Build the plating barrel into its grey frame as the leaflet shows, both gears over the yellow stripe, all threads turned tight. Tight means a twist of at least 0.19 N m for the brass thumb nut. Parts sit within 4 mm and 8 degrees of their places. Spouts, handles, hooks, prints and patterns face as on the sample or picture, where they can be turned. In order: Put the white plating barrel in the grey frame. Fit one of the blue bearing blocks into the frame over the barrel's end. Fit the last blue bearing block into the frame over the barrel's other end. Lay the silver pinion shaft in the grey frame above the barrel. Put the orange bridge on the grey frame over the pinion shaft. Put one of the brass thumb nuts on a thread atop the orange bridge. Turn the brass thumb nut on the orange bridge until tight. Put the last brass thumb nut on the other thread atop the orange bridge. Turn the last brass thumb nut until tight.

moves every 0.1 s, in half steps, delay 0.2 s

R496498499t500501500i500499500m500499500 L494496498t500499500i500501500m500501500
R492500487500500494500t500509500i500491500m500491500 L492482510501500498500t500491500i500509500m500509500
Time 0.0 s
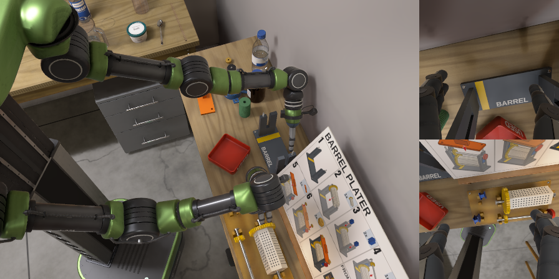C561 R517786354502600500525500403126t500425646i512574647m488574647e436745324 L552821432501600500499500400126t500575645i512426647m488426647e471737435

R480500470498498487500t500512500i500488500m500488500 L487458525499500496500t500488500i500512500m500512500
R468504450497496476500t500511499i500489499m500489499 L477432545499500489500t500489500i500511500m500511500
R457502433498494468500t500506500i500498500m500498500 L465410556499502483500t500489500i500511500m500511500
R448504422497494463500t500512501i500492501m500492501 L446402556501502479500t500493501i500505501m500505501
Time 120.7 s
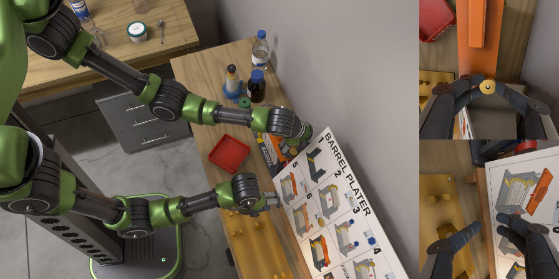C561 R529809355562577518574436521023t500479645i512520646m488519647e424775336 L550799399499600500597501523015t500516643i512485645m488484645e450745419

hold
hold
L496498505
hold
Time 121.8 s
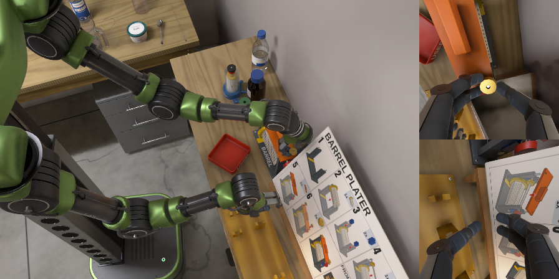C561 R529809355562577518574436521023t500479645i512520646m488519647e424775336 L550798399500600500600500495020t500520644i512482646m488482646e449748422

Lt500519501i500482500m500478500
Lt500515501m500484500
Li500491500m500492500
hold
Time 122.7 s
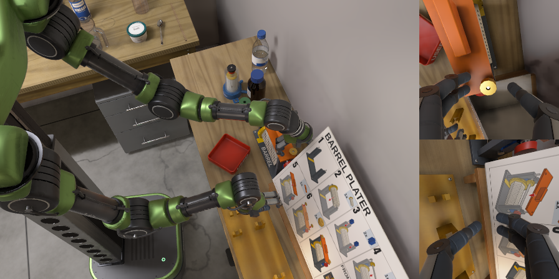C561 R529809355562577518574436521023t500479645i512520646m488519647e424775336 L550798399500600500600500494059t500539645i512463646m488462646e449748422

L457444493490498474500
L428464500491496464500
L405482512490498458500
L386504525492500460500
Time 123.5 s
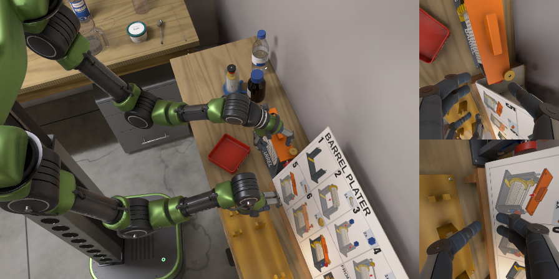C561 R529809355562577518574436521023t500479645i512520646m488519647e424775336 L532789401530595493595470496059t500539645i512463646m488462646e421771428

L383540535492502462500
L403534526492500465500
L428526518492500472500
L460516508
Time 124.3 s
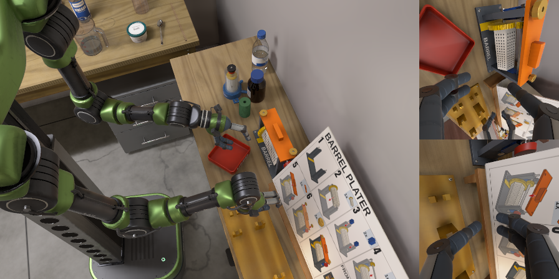C561 R529809355562577518574436521023t500479645i512520646m488519647e424775336 L504798410560579486580440499059t500539645i512463646m488462646e375782441

hold
hold
hold
hold
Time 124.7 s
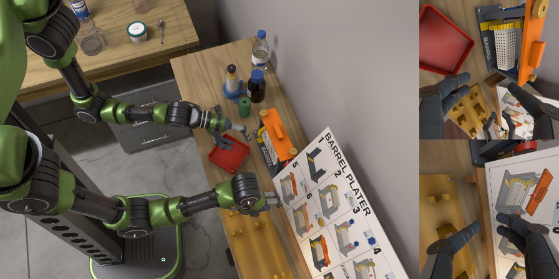C561 R529809355562577518574436521023t500479645i512520646m488519647e424775336 L504798410560579486580440499059t500539645i512463646m488462646e375782441

hold
hold
hold
hold
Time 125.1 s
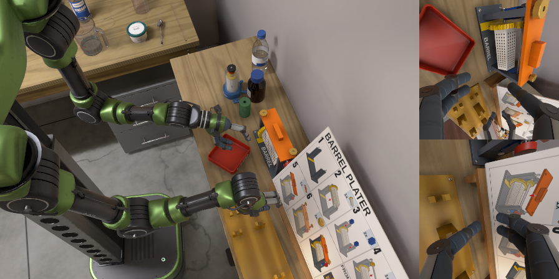C561 R529809355562577518574436521023t500479645i512520646m488519647e424775336 L504799410560579486580440499059t500539645i512463646m488462646e375782441

hold
hold
hold
hold
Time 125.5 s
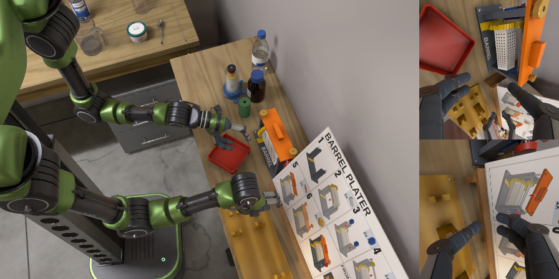C561 R529809355562577518574436521023t500479645i512520646m488519647e424775336 L504798410560579486580440499059t500539645i512463646m488462646e375782441

done
